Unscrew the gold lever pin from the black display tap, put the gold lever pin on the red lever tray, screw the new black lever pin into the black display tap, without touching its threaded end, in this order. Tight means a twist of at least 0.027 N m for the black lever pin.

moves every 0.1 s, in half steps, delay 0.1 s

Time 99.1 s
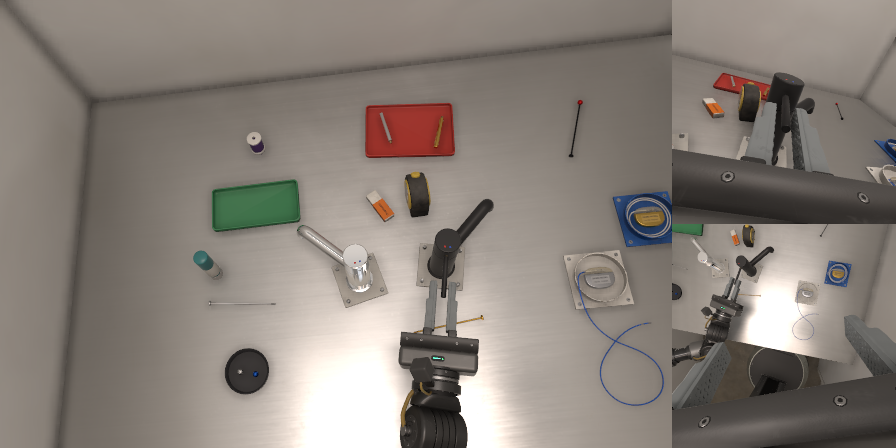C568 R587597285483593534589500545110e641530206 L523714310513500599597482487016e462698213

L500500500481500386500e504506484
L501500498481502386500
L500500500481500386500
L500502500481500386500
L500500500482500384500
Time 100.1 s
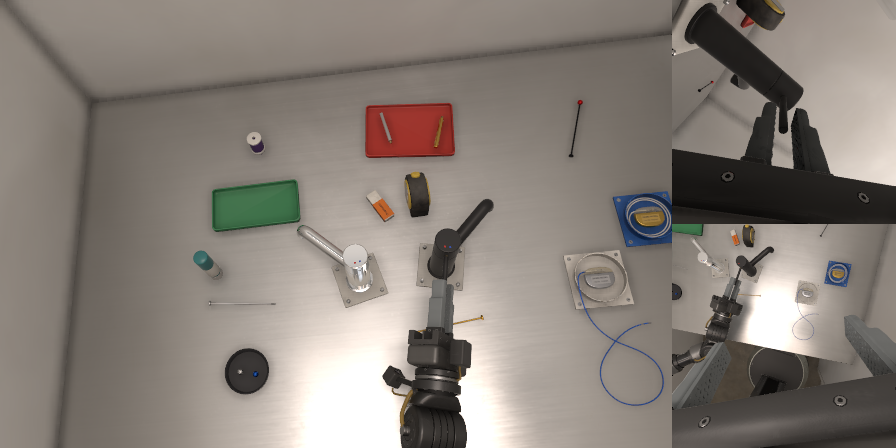C568 R587597285483593534589500545110e641530206 L523714311514500599444417507016e467703204

L501498498481500386500
L500500500482502384500
L500502500482502384500
L500500500481500386500e515510480
L501500498481500386500
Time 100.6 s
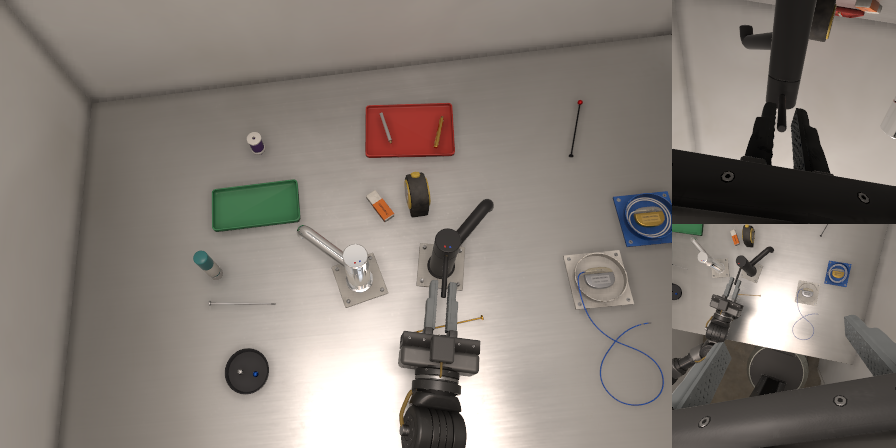C568 R587597285483593534589500545110e641530206 L523714310514500599401502514016e471706198

L500498500482500384500
L500500500482502384500
L500500500481502386500e517508481
L500500500481502386500
L501500498482500384500
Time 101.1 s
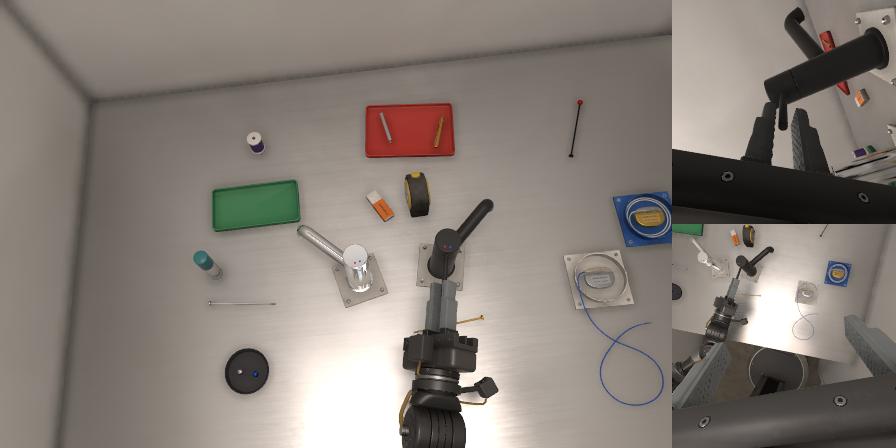C568 R587597285483593534589500545110e641530206 L524714310514500599448585507016e475709193

L500500500481500386500e523510482
L501500498482500384500
L500498500481500386500
L500500500482500384500e528508481
L500500500481500386500
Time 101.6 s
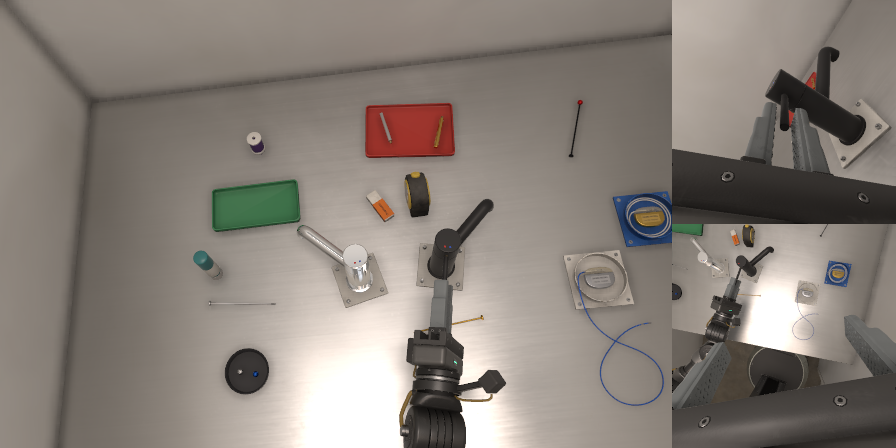C568 R587597285483593534589500545110e641530206 L524714310514500599542590494016e482711188

L500500500484500400500
L502500501488500417500
L500500500489500428500
L500500500491500440500e549510477
L500498500495500465500e546508478
